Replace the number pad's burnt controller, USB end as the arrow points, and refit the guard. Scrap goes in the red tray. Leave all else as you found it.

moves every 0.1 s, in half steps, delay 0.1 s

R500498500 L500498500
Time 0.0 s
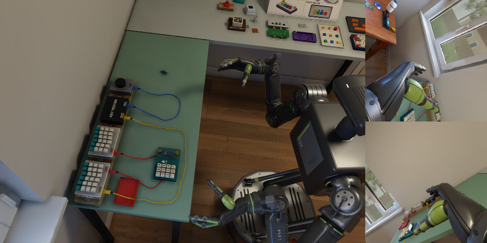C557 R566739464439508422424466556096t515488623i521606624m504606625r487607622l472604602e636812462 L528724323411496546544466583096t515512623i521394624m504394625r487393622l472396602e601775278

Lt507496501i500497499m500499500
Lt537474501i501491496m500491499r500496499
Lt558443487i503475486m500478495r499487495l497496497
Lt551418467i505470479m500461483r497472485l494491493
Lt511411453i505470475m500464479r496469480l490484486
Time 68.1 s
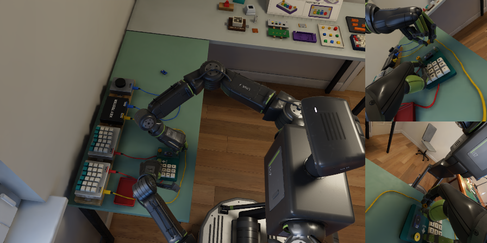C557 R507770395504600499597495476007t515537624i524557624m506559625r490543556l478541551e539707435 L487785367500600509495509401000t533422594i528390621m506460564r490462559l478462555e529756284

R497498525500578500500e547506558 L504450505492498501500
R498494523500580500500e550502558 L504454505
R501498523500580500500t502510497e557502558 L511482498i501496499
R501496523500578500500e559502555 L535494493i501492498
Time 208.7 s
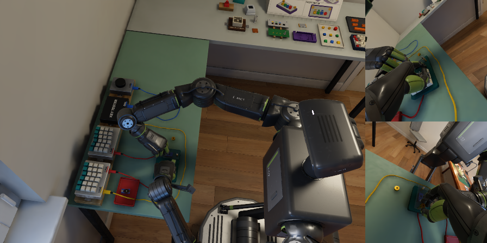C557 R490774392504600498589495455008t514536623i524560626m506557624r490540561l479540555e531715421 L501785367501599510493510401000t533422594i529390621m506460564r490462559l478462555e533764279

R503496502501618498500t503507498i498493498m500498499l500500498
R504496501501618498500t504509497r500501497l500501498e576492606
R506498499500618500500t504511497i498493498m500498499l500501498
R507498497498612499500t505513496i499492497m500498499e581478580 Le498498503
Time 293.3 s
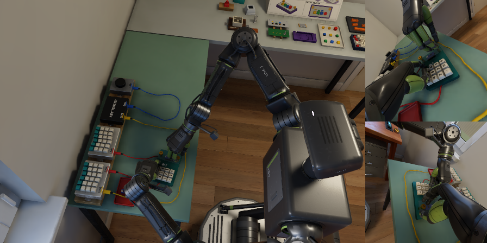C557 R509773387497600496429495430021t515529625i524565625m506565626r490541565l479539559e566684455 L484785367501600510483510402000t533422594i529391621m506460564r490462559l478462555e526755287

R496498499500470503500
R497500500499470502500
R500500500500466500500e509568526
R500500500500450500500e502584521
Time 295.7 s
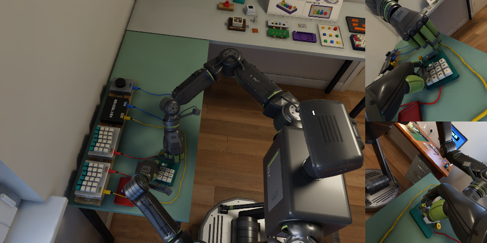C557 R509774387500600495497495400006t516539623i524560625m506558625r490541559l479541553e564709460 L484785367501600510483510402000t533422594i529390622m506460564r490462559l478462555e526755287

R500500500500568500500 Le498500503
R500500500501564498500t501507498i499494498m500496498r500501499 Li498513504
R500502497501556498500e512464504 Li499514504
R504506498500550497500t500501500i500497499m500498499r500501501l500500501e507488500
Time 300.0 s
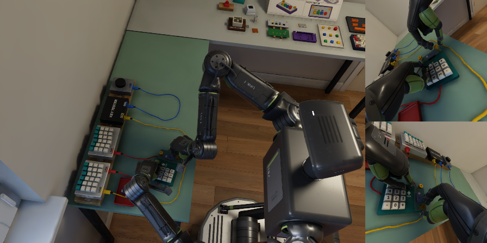C557 R509773385496600503423495563020t515530624i524564625m507564625r490540566l479539559e541689433 L484785367501600510483510402000t533422594i529390621m506460564r490462559l478462555e526755287

R502504504496394502500
R501504506496394502500
R498504503496400502500t500506500i500495500m500495500e575496556
R496502502496438502500 Li498516504
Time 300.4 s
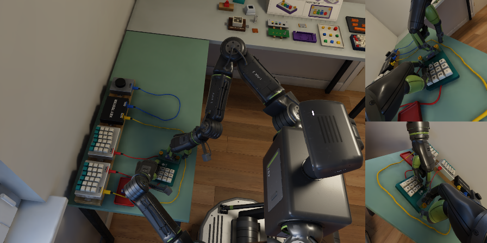C557 R510774386496600500401496488021t515529625i524564625m506565625r490540566l479539559e559694454 L484785367501600510483510402000t533422594i529391621m506460564r490462559l478462555e526755287

Rt500506500i500495500m501500500
R498500499499498502500t500502499i500500499m500499499
R500500500500508500500t501506497i499498498m500497498r500500498l500500499 Li498516505
R500500500501542498500t501511495i499496498m499494497r500500497l500500497
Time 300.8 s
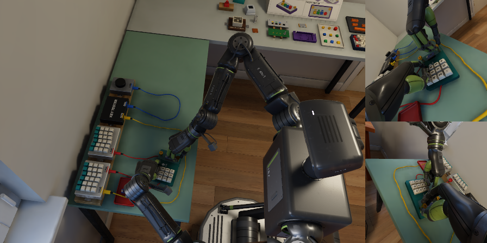C557 R509775386495600498408494461012t515535625i524560625m507562625r490540566l479539559e565694458 L484785367502600510483510402000t533422594i529390621m506460564r490462559l478462555e526755287

R498500499501576498500t501506498i500497500m500496499
R498500499503594500500t501506498i500497499r500500497
R498500499504598498500t502507498i499497499m500495498r500500497l501501498
R497500500504598498500i499497499m499494498l501501498
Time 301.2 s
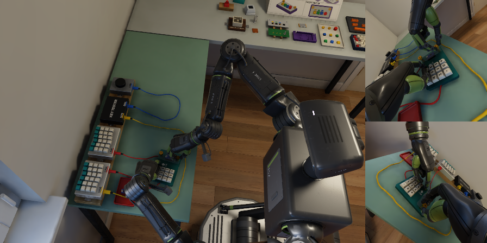C557 R509775386495600500400495508009t515537623i524559625m506562625r490540563l479539557e555698452 L484785367501600510483510402000t533422594i528390622m506460564r490462559l478462555e526755287

R497500500504598498500t502509497i499496499m499493497r500500497l501501498e426510415
R497500500504600498500t503511497i499495499l500500498e436506415
R499500502504600501500t505513496r500501497l500500498
R499500502503598500500l500500498e461500430
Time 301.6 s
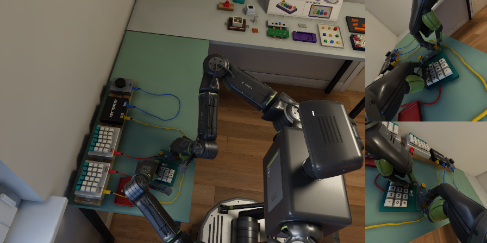C557 R509775385497600503432496573007t512537623i524558624m506561624r490540560l479540554e539700435 L484785367501600510483510402000t533422594i529390621m506460564r490462559l478462555e526755287

R500500503504590498500t507514495i499495498m500492497r500501498l500501498e472474436
R500498503503558500500t508513496i498494498
Rt510514496m500494498r499501498 Li498517504
hold
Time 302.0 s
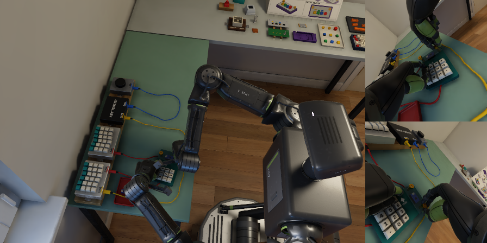C557 R509775385499600506485494599006t509538623i524558625m506560624r490541557l479541552e533699423 L484785367502600510483510402000t533422594i529390621m506460564r490462559l478462555e526755287

Rt513514495i498493497r500501499
Rt510510497i499494498m500496498
Rt503504499i500498499m500499499
Rt500499500i500501500m500501500
Rt500497500i500504500m500503500
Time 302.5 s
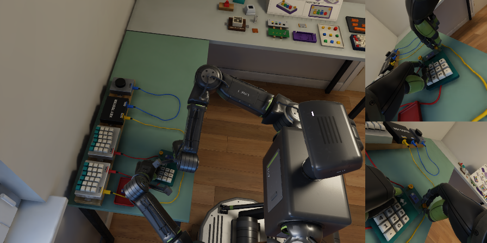C557 R509775385499600505486495599007t509538623i525559625m506560624r490542556l479541551e533699423 L484785367502600510483510402000t533422594i529390621m506460564r490462559l478462555e526755287

Rt500495500i500505500m500505500
Rm500504500r500499500
Rt501496500m500501500r500499502l500499501
Rt503496501i499501501m500500501l501498503
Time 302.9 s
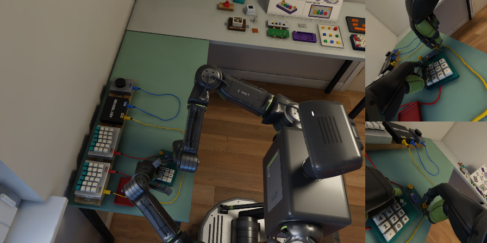C557 R509774385499600505486495599016t509533623i525564625m506564624r490541556l479541551e533699423 L484785367501600510483510402000t533422594i529390621m506460564r490462559l478462555e526755287

Rt504497501r500499506l500498505 Li498517505
Rt504498501
hold
Rt503499500r500500502l500500502
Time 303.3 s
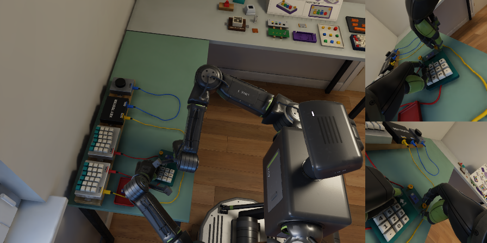C557 R509774385499600505486495599020t512529624i524564626m506564625r491540562l478539556e533699423 L484785367502600510483510402000t533422594i529390621m506460564r490462559l478462555e526755287

R499500502r500500502
R499498502t503500500l501500502e500494497
R499490502i500501500r500500502e501484496
R499480502t504501501e503474495
R501474506498488499500t502501500l500500501e512458504
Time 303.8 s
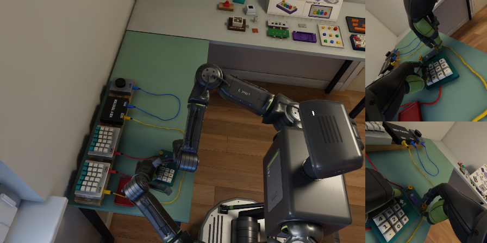C557 R509773385499600505486495599021t515529624i524565626m506564625r491540565l479539559e533697422 L484785367501600510483510402000t533422594i529390621m506460564r490462559l478462555e526755287

R502474514498472499500t499500500m500501500e519460518 L506524495
R505480531497444500500t499500500e535472554 L503492492485504504500
R505488545497418500500r499500501e555486588 L500460490485508504500
R499494553499406502500e576492611 L499460494i499515503
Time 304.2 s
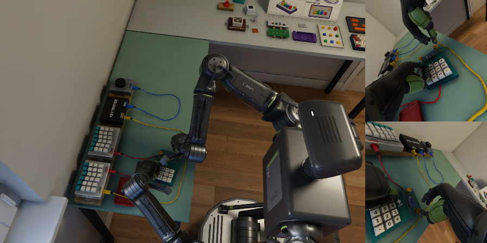C557 R509769390498600504457496590021t515529625i524565626m506565625r491540565l479539559e538690428 L484783366501600506481507402000t533422594i528397624m506460564r490462559l478462555e525754287

R493496551498402503500 L508476496i500505500
R480496538496400502500e609534620 L533492489i500501500
R467496526496402502500e603546596 L557498482i501496499
R458498514498406503500e582532564 L564506479i501488497
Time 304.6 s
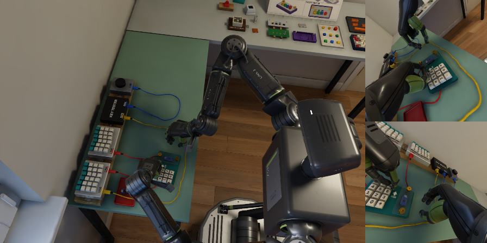C557 R505768400496600501408496538022t515529625i524565626m506565625r490540566l479539559e558692452 L488779364500600503480503402000t533422594i527406625m506460564r490462559l478462555e524752286

R456500503498408503500e553514533 L561512480i501487497
R458502487498414503500e524516517 L540522485i501489497
R459500475498424503500e496516502 L516532492
R466500466498452503500e475514490 L502536497
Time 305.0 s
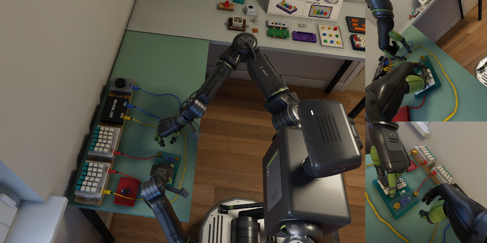C557 R496769399496600499404496472022t515529625i524565626m506565625r490540566l479539559e570697461 L498783361500600503480503402000t533422594i528392622m506460564r490462559l478462555e529759278

R475500460498482503500 L499534494
R487504466 L502536494i499500500
R494504478
R497502490 Li498503502
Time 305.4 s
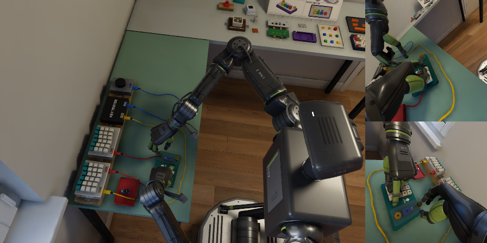C557 R492769392495600498409495458022t515529625i524565626m506565625r490540566l479539559e564698459 L498785360501600508480508402000t533422594i530385619m506460564r490462559l478462555e530761277

Li498503502
Li498504502
Li498506503
Li498507503
hold
R500500503 Li497508504
Li497509504
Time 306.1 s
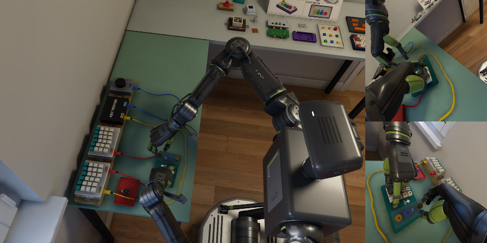C557 R491770391495600498409494459022t515529625i524565626m506565625r490540566l479539559e563699458 L498786360502600509480509403000t533422594i530386619m506460564r490462559l478462555e531762277

R500500503 Li497510504
L505526503
Li497511504
Li497511504
R500502500 Li497511504
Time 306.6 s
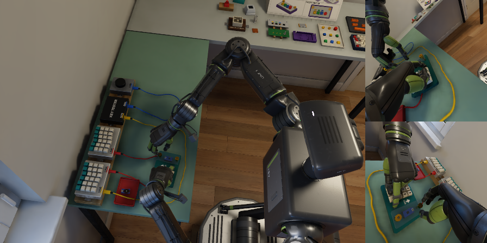C557 R491770391495600498409494459022t515529625i524565626m506565625r490540566l479539559e563699458 L498785361502600509480509403000t533422594i529388620m506460564r490462559l478462555e531762277

R499512494 Li497512504
R497520490
R496522495 Li497513504
R500518500t500506500i500494500m500495500
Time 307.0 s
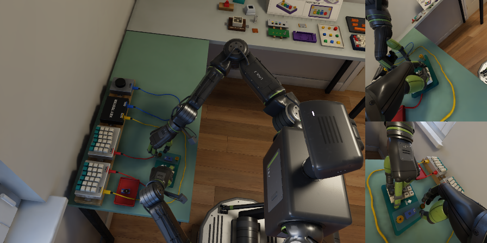C557 R491773390495600497409494459022t515529625i524565626m506565625r490540566l479539559e561700457 L498785361502600509480510403000t533422594i529388621m506460564r490462559l478462555e531762277

hold
Rt500506500i500494500m500495500 Li497513504
Rt500503499i500498499m500499499
Rt500506497i499497498m500497498r500500498l500500499 Li497513505
